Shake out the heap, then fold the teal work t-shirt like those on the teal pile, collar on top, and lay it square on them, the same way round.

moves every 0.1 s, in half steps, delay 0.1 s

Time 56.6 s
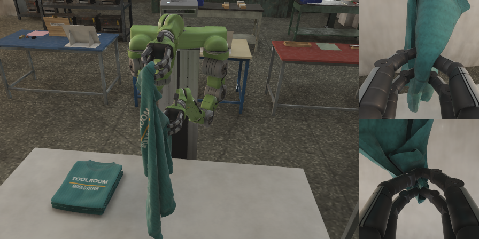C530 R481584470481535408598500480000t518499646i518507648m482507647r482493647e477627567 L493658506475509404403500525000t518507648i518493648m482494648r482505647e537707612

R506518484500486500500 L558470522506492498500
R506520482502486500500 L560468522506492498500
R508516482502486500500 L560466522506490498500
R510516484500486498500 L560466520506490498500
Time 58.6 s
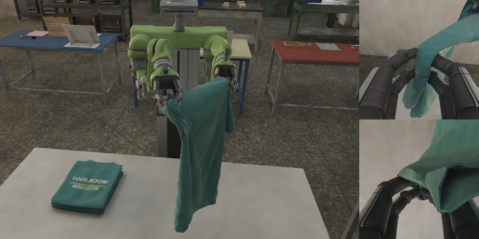C530 R495605452516540410598500518000t518499646i518508648m482506646r482495646e471636560 L550616517500529404400500500000t518507648i518493648m482494648r482505647e550674589

R506510496 L524460508502496500500
Rt500533474
R496502500
hold
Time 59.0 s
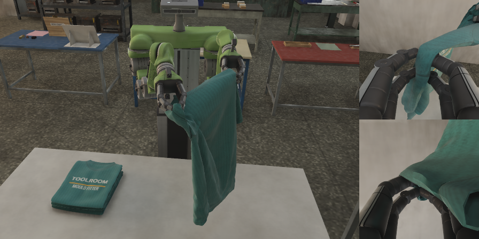C530 R498608451519541411598500520000t518500646i518509648m482506646r482495646e472637559 L555609518503532405400500497000t518508648i518493648m482494648r482505647e553665584

hold
hold
hold
hold
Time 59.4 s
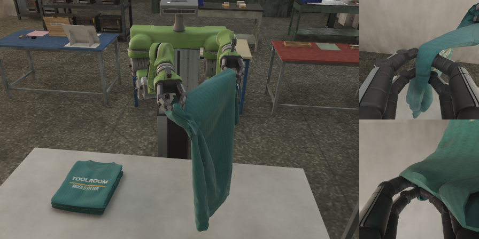C530 R498608451519541411598499520000t518500646i518509648m482506646r482495646e472637560 L555608518503532405400500497000t518507648i518493648m482494648r482505647e553665584

hold
hold
hold
R494500502
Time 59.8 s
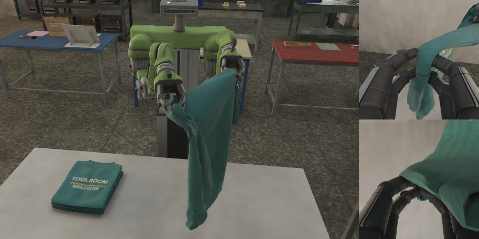C530 R498608451519541411598499520000t518500646i518509648m482506646r482495646e472637560 L555609518503532405400500497000t518507648i518493648m482494648r482505647e553665584

hold
hold
hold
hold
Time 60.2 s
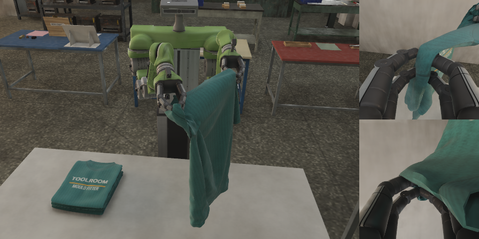C530 R498608451519541411598499520000t518500646i518509648m482506646r482495646e472637560 L555609518503532405400500497000t518508648i518493648m482494648r482505647e553665584

hold
hold
hold
hold
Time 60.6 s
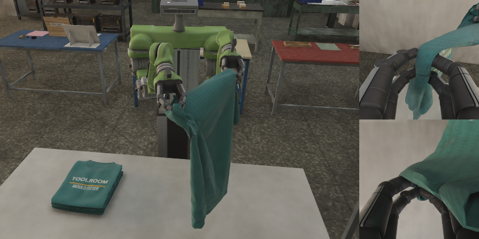C530 R498608451519541411598499520000t518500646i518509648m482506646r482495646e472637560 L555609518503532405400500497000t518507648i518493648m482494648r482505647e553665584

hold
hold
hold
hold
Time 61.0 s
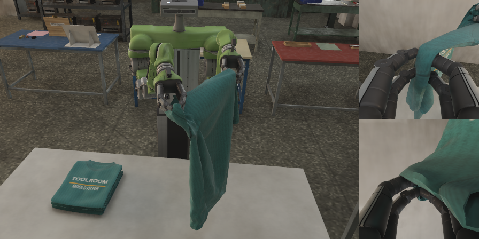C530 R498608451519541411598499520000t518500646i518509648m482506646r482495646e472637560 L555609518503532405400500497000t518508648i518493648m482494648r482505647e553665584

hold
hold
hold
hold
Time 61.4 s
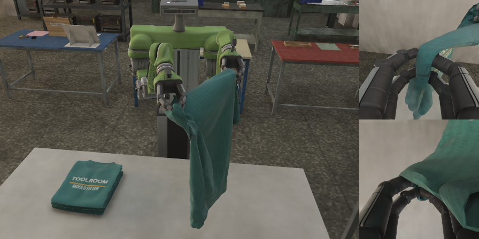C530 R498608451519541411598499520000t518500646i518509648m482506646r482495646e472637560 L555609518503532405400500497000t518507648i518493648m482494648r482505647e553665584

hold
hold
hold
hold
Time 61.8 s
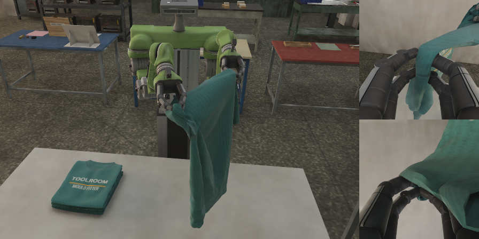C530 R498608451519541411598499520000t518500646i518509648m482506646r482495646e472637560 L555609518503532405400500497000t518507648i518493648m482494648r482505647e553665584

hold
hold
hold
hold
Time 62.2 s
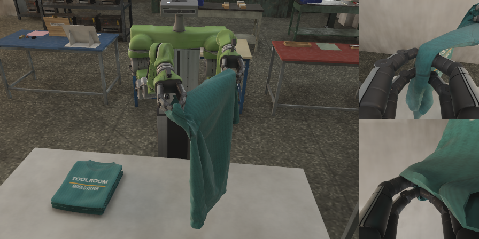C530 R498608451519541411598499520000t518500646i518509648m482506646r482495646e472637560 L555609518503532405400500497000t518507648i518493648m482494648r482505647e553665584

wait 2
R456476538 L456474538e460482504
R416454576 L412450570
R414448576 L410444572e414454514
R448460544 L448458546
